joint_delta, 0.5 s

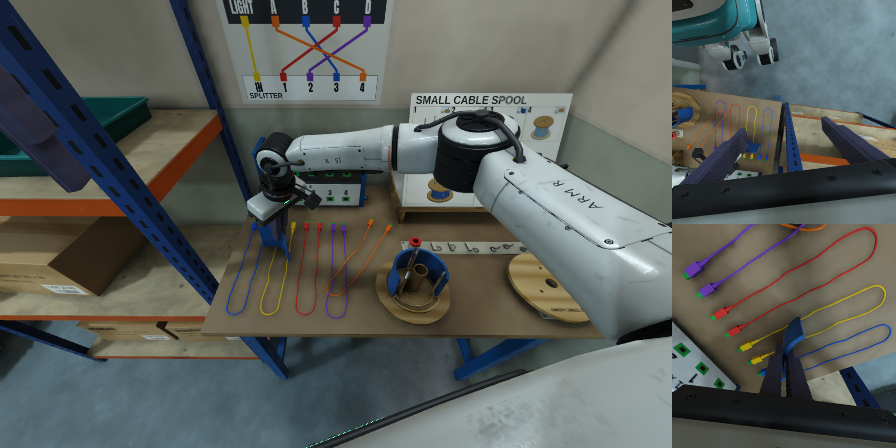R joints 91 8 -102 69 -90 66 -156, 576 15 67, 19 15 -97, -61 79 0, 7. L joints 153 41 -120 96 -45 102 -133, 380 230 404, 0 0 -100, 0 100 0, 128. Torso joints 368. Base. Camera 148 -22 518, 67 -19 -72, -28 -96 0

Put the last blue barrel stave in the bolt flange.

R597520555528560603537493 B500500500
